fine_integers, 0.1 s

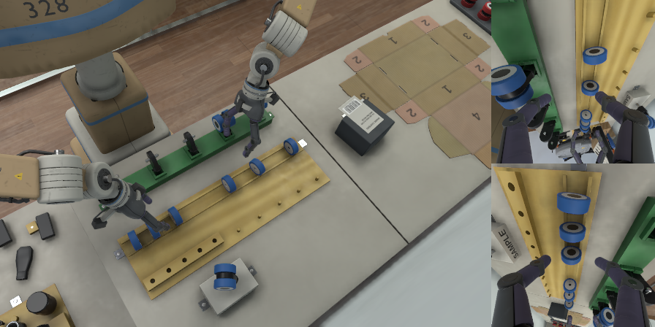R 413 -64 79, 16 37 -92, -99 -1 -17, 70, tips 0 -44 146, 0 43 147. L 363 204 101, 18 -38 -91, 98 0 19, 70, tips 0 43 146, 0 -43 146. Base. Camera 746 -135 942, -33 34 -88, 58 81 9
41269,-6387,7896,-19831,19030,2065,6983,0,-4357,14587,0,4286,14652,36278,20370,10134,19614,18958,-1935,6972,0,4348,14611,0,-4284,14635,0,0,0

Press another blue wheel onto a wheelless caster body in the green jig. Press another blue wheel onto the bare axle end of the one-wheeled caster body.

41735,-4685,7660,-19800,19018,2054,7030,0,-4317,14567,0,4318,14653,38097,25257,9272,19667,19050,-2035,6963,0,4340,14614,0,-4338,14635,-1,6,2
